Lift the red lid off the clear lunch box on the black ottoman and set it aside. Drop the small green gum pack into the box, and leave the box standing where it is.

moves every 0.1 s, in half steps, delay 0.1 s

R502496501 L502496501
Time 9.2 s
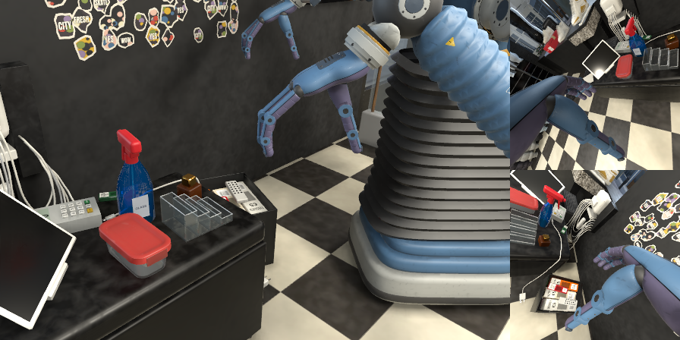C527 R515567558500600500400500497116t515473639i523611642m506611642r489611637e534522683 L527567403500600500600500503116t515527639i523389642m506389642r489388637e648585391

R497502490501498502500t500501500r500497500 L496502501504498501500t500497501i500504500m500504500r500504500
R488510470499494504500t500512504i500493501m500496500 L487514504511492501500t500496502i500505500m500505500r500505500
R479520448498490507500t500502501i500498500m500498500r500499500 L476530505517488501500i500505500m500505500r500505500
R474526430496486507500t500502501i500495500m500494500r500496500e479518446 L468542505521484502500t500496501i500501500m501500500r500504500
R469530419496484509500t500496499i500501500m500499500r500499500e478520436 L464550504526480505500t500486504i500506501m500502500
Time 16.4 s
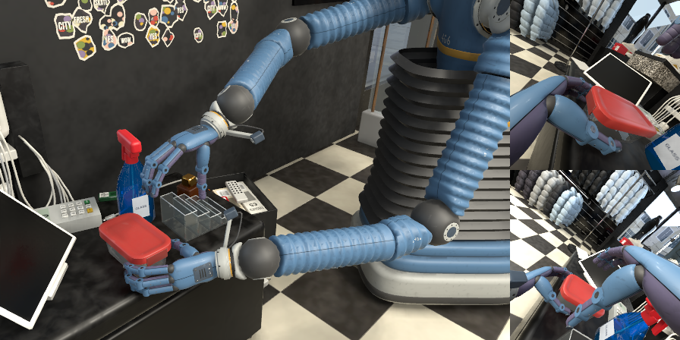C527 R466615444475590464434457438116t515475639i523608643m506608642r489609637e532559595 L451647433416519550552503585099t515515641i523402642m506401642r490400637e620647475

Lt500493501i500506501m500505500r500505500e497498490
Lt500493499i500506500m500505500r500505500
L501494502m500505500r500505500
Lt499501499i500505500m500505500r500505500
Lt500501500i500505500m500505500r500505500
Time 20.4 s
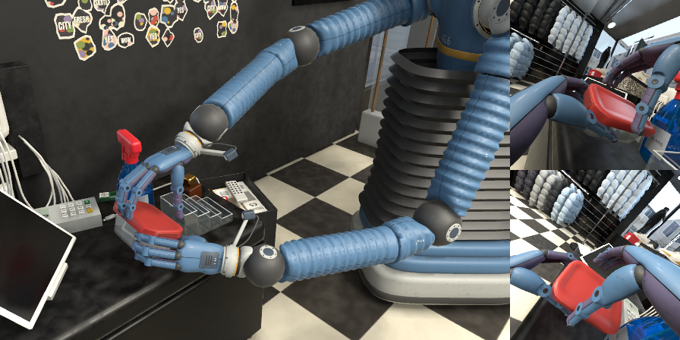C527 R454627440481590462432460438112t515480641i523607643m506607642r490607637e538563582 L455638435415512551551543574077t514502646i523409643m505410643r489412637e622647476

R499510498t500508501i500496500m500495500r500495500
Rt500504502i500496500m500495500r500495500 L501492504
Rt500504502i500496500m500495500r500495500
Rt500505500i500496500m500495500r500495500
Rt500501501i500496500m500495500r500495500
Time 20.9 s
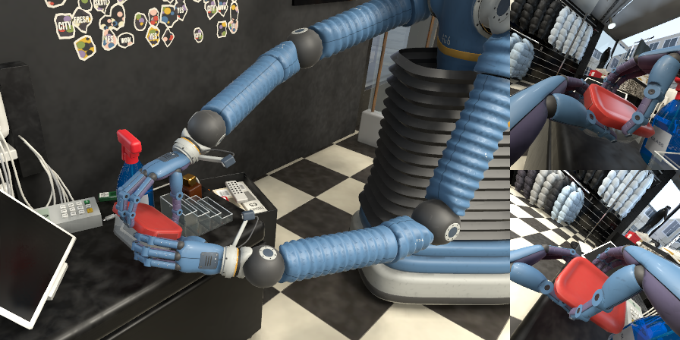C527 R453630440481591462432460438097t515487642i523600643m506598642r490599637e540564578 L455638435415512551551544574078t514502645i522409643m505410643r489412637e621647477

Rt500500501i500496500m500495500r500495500 Lt503455500r501509500
Rt500498500i500496500m500501500r500495500
Rt500499499i500496500m500501500r499500500
Ri500496500r500501500 Lt503454503
Rt500514503i500496500m500497500r500499500
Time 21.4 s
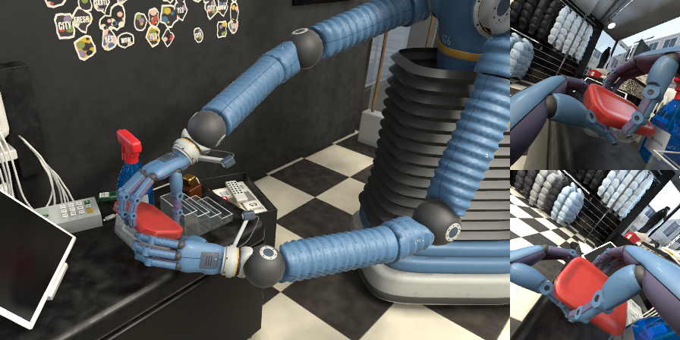C527 R453630439481590462432460438097t515483641i523595642m506596642r489595637e540564578 L455638435415512551551544574082t514506644i523409643m505410643r489412638e622647477

Rt501535504i499485499m500491499r500496500
Rt502554500i498473497m500485498r500493500 Lt503455500
Rt503558498i498468496m500483498r500491500
R505486505t503558499m500483498
R508478508t503559501 Lt503455501
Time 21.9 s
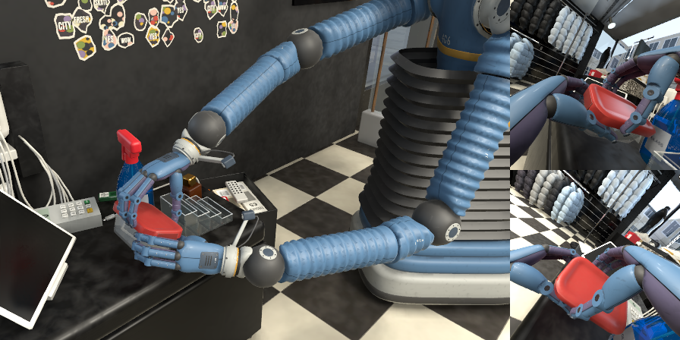C527 R453630439481590462432460438091t514488643i523594642m506595642r489594637e540564578 L455638435415512551551544574079t514503645i523409643m505410643r489412638e621647476

R511470511
R510464512498500501500i498467496
R510464514e488488518
R511466511
R512468513t503559501
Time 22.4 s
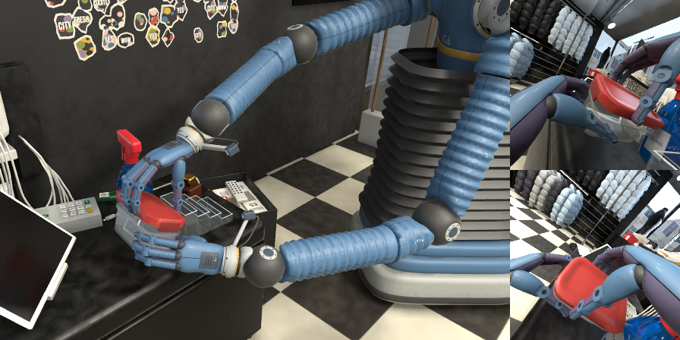C527 R455623442480590462432459439093t514487644i523595642m506595642r489595637e537562584 L455638435415512551551544574079t515503645i523409643m506410643r489413638e621647477

R513470511
R507480509
R503490503
hold
hold
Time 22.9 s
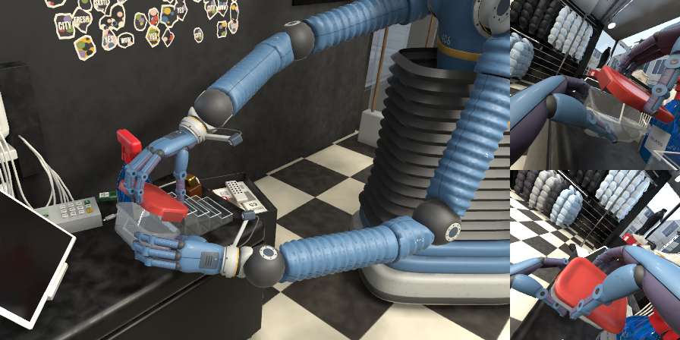C527 R457618443481590461432459439093t514487643i523595642m506595642r489595637e535561589 L455638435415512551551543574079t515503645i523409643m506410643r489413638e622647477

R514486506501506498500t503558502 L498498501503500497500
R528476511503514495500 L496502501508498492500
R536470517504522493500 L494508500513496488500t501456501r501509499
R538470523506526490500 L491510498517496485500
R531472531506528490500t504557502e496500514 L491512498515496486500
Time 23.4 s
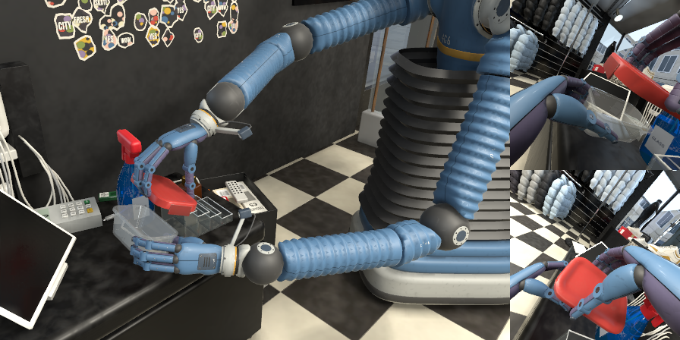C527 R462614446480592466424464447093t514487643i523595642m506595642r489595637e534562592 L453640435415514551552534578080t514504645i523409643m506410643r489413638e624646470

R526478534504526493500e496498514 L493508498513498488500e517466404
R519482538504524493500 L494502500512498490500e508466423
R511486545504522493500 L496498499510498493500e486502516
R506490550504522493500 L499502502510498493500e471532589
R502496558504524493500 L497508505512498490500
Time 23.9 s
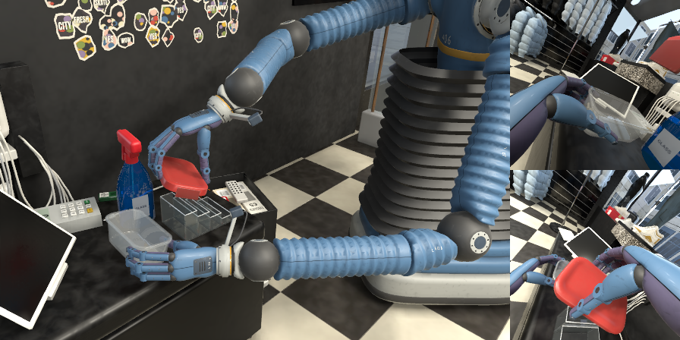C527 R467610457480594474411472465093t514487643i523595642m506595642r489595637e532561598 L451643435415516551553520582081t514505644i523409643m506410643r489413638e627641454

R495498572504528491500 L496502499510498491500e473512553
R488504584503532489500 L496506499510498491500e477504536
R479510595505534488500 L496506499510498491500
R473512597505534488500e496512538 L496502501509498493500
R467516597503534489500e498510536 L497500503507498494500
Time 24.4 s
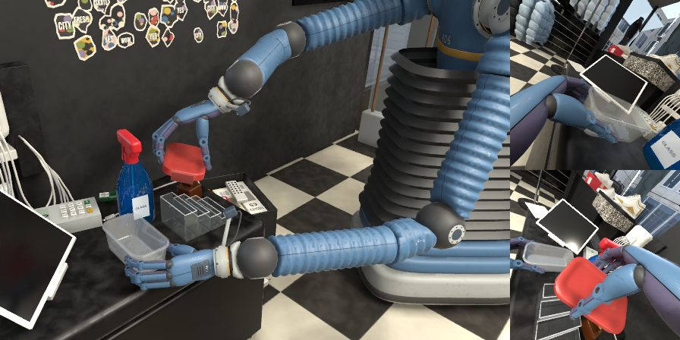C527 R464613478483597482402481491093t514487643i523595642m506595642r489595637e531564609 L450646434416518551553507585081t514505644i523409643m506410643r489413638e621645470

R459518592502534491500e500512529 L498502501505498496500t502469504i498526497m500514498r501506500
R454518588502534491500e502512520 Lt500491502i499508500m500504500r500502500
R449524585501534489500e502514514 Lt500502500i500499500m500499500r500499500
R447528577501534489500t503556502e503514503 Lt500503499
R443532572499536490500e504512493 Lt500502498i500499500m500499500r500499500
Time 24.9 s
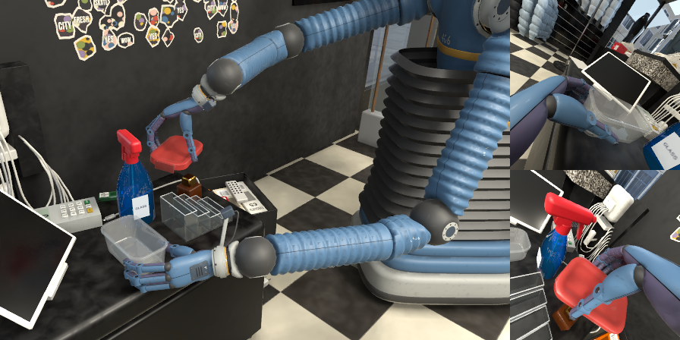C527 R452619502488598487403491522093t514487643i523595642m506595642r489595637e530567619 L449648434416519551552503585084t514507644i523408643m506409643r489412638e619646474

R443534564500536492500 Li500499500m500499500r500499500
R449536554500534492500 Lt500501499i500497500m500497500r500496500
R461542540498534492500e506506461 Lt500508498i500493499m500491499r500490500
R472546527498532492500e505494457 Lt501514497i500490499m500487498r500484499
R484550517498528494500e507500452 Lt501510498i500493499m500492499r500489499
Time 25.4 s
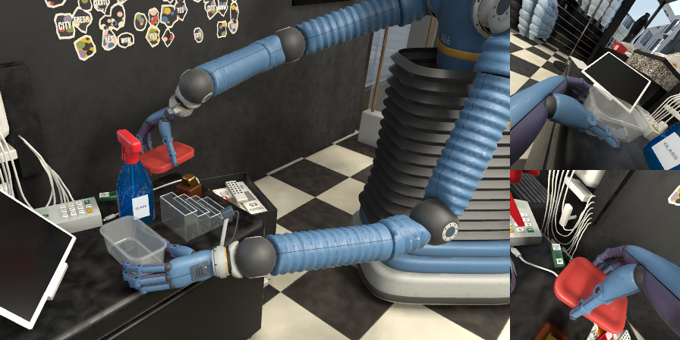C527 R440630516493599489413499550093t514487643i523595642m506595642r489595637e531569616 L449648434416519551552503585094t514512642i523403643m506403643r489406638e619646475

R494554508499524496500t503555502m499482498e515516450 Lt501502500i500498500m500499500r500496500
R501554502498516499500e517524456
R502546501500508500500e515524465 Lr500501500
R502534501500504500500e513518471
R502524501t502538505i499477499m500488499r501494500
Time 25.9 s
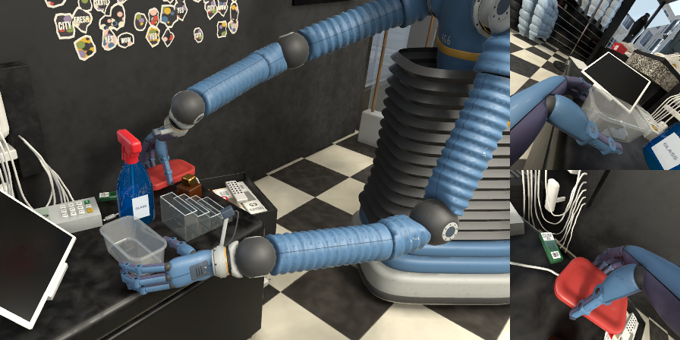C527 R437645518494599489424503565093t514487643i522595642m505595642r489595638e534572607 L449647434416519551552503585108t515520641i523397642m506397642r489396637e619646475

R500508500t501511503i500493500m500496500r500498500
Rt500501500i500501500m500501500r500501500
R502500501t500501498
Ri500501500m500501500r500501500
Rt500500499i500501500m500501500r500501500
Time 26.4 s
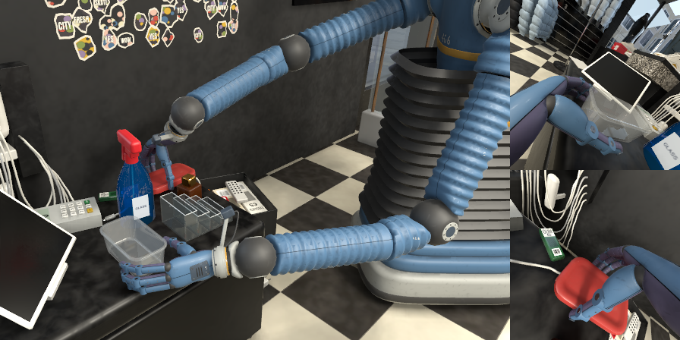C527 R437648518494599489425503566096t514485642i522596642m505596642r489596637e535573605 L450648434416519551552503585108t515520641i523397642m506397642r489396637e619646474

Rt500497500i500503500m500503500r500503500
Rt500493500i500507500m500506500r500507500
Rt501493499i500509500m501509500r500510500
R502496499t501494499i500508500m501508500r501509500
hold
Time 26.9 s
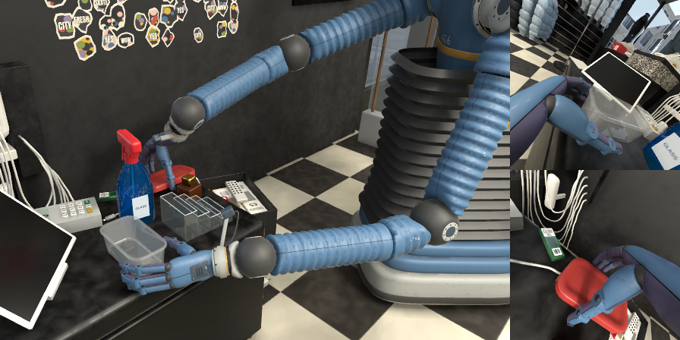C527 R437648518494599489425503566112t515478640i522606642m506605642r489606638e535573606 L449647434416519551552503585108t515520641i523397642m506397642r489396637e619646474

hold
hold
hold
hold
hold
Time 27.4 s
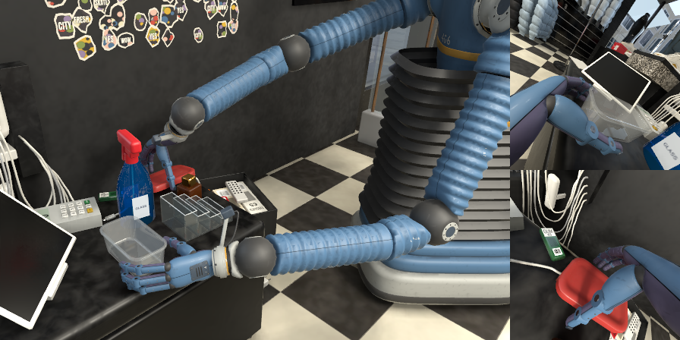C527 R437648518494599489425503566116t515475640i522608642m506608642r490609638e535573605 L449648434416519551552503585108t515520641i523397642m506397642r489396637e619646475

hold
R504474507 L518490489499500498500
R506450515 L539486475499498496500
R512436534498500501500e481474551 L560478471497494490500e537512506
R519434553e478474579 L571468480498490484500e545516519
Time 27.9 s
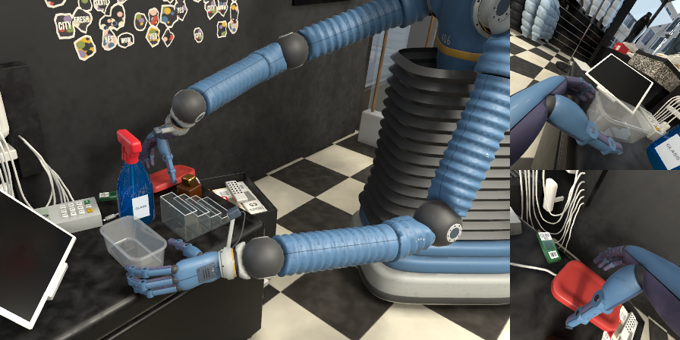C527 R438642520494599488425503566116t515475640i522608642m506608642r490609638e534572609 L455646430416521550551503586108t515520641i523397642m506397642r489396637e622647475

R527438573498498501500e484484600 L569450508496484478500e531520552
R536444583496498499500e492494610 L560436535492482473500t500496501i500502500m500501500r500502500e518518565
R540448591e499496615 L540426561492480473500t500493501i500505500m500505500r500506500e507510554
R544450589498498499500e506496609 L522424577494482477500t500493503i500508500m500508500r500509500e500504529
R544452589498498499500e509496607 L505434592492484479500t500490500i500510500m500510500r500510500e491500513
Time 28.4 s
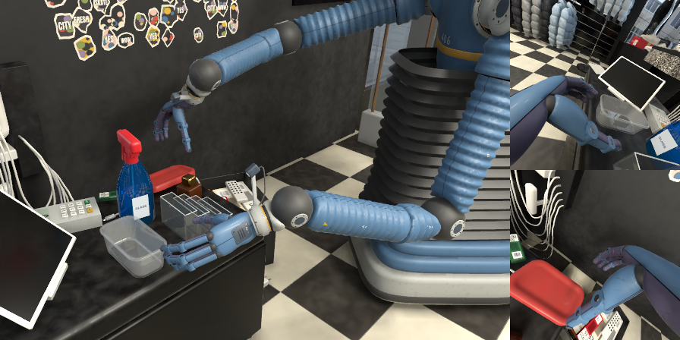C527 R446629538493599486424504565116t515475640i522608642m506608642r490609638e530567637 L469635435416539537539498592102t515516642i523399642m506399642r489399637e630651487

R544452591496500499500e515494606 L495444599492484479500t500492499i500510500m500510500r500510500e482496497
R544452591e518492603 L484454606493484481500t500496498i500510500m500510500r500510500e473492485
R544452589498498499500e521490598 L476464608493486481500t500497500i500510500m500510500r500510500e463486471
R543454586498498499500e524490593 L470478608493486481500t500494501i500511500m500511500r500510500e452480462
R540456582498498499500e526490586 L466484607493486483500i500505500m500505499r500505500e440474457
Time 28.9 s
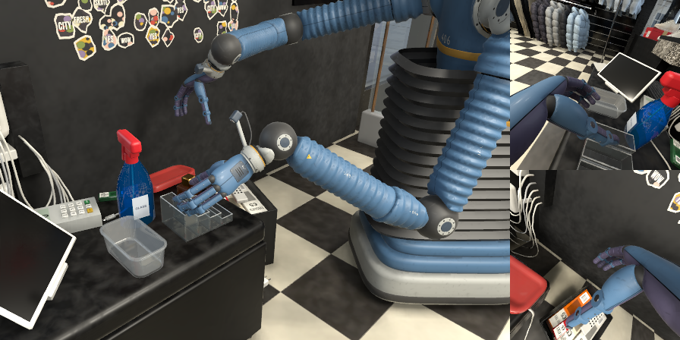C527 R458615564493598483423506564116t515475640i522608642m506608642r490609638e534565666 L467623463421558519522498598075t515508645i523418642m506417642r489418637e625650486

R535462571498498499500e525490574 L463490604493486483500t500493499i500504500m500505500r500504500e427468456
R532468562e524492562 L458496601493486483500t500494500e414462468
R526472549498500499500e520492550 L451502601495486481500e404458490
R519476538 L448508598497486480500t500495501e397454510
R512486521 L442514591497486480500t500494501i500505499m500502499e395448519
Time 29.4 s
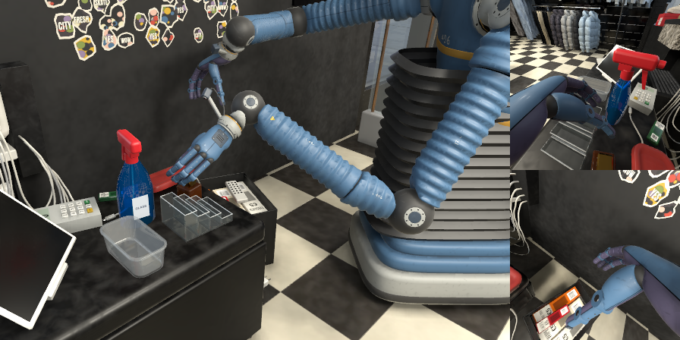C527 R466607579493598481423507563116t515475640i522608642m506608642r490609638e541561686 L457623487428569505509502600057t515496643i523423642m506424642r489423637e604641478

L436518584497486480500t500499500i500501500m500500499e396450546
R502496499 L428522576498484480500m500499500e401452576
L422528572500484479500e403448592
L415528559502482479500e401434592
L413528545502482477500e398418589
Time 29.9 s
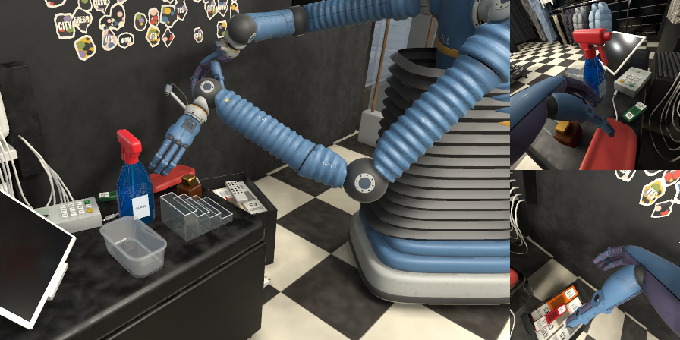C527 R468606582494598480423508563116t515475640i522608642m506608642r490609638e542560689 L440630509442581493494505600054t515493644i523425642m506424642r489423637e578628493

L414520520504480476500e397402577
L420510496504480476500e400388559
L438494470504482478500e411388523
L455486457505486482500e426398502
L470492452505488488500e448422500
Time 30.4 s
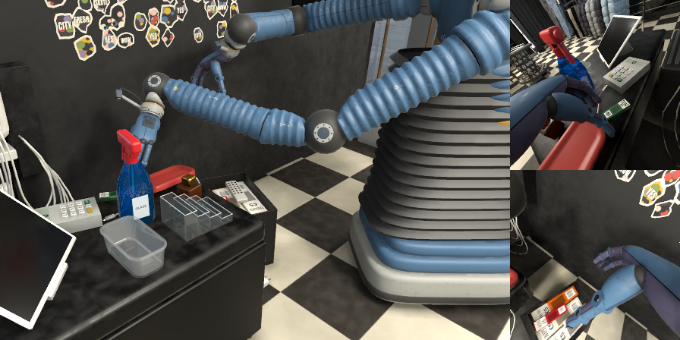C527 R468606582494598480423508563116t515475640i522608642m506608642r490609638e542560689 L418635510465593486476505597054t515493644i523425642m506424642r489423637e552602509

L481502464504492491500
L492504479
hold
hold
hold
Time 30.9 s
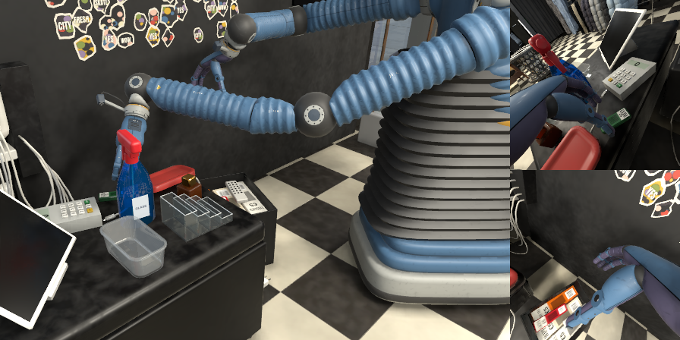C527 R468606582494598480423508563116t515475640i522608642m506608642r490609638e542560689 L414636505471595487472505596054t515493644i523425642m506424642r489423637e544591509

R502496499
L503496497
R499496498 L503496495
L503498495
R501496498
hold
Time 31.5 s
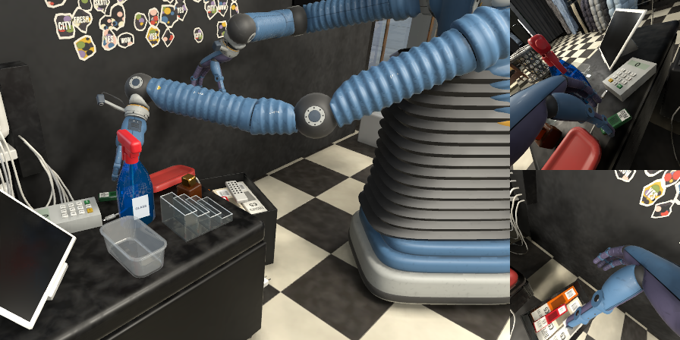C527 R467606582494598480423508563116t515475640i522608642m506608642r490609638e542560689 L414636504471595487472505596054t515493644i523425642m506424642r489423637e544591508

hold
L497518497
L495542495501498502500e486476510
L495552495e484470509
L495548495t500498500i500502500m500502500r500502500e483468513
L497538497t500495500i500505500m500505500r500505500e482468517
